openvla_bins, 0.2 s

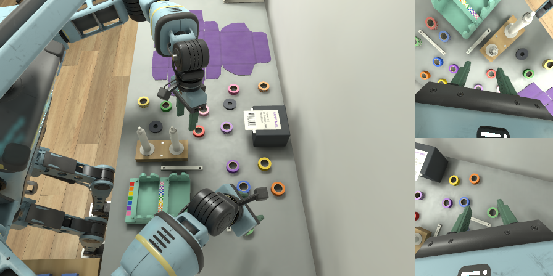R 111 176 762, 50 16 85, 52 73 -44, 58. L -61 -54 863, -10 69 72, -55 -64 54, 58. Base. Camera 882, -1 -52 -85

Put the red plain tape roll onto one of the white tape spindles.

152 119 155 128 128 130 134 131 128 142 119 108 109 133 128 128 128
